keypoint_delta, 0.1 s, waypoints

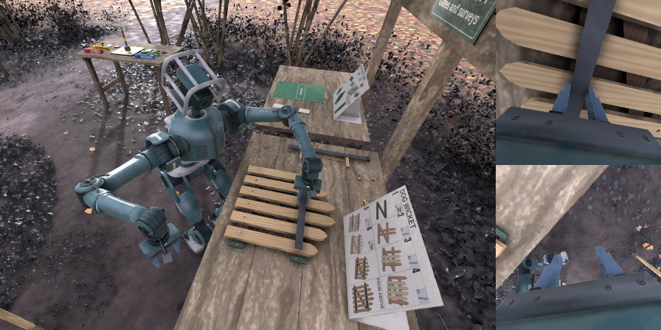R -255 781 383, -1 100 0, -70 0 -71, 64. L 274 858 704, 0 100 1, -97 0 23, 30. Base. Camera 922, 1 68 73, 100 -2 0

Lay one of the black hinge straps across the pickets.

R499500501500500498500499498 L500504500529500493471500507 B500500500
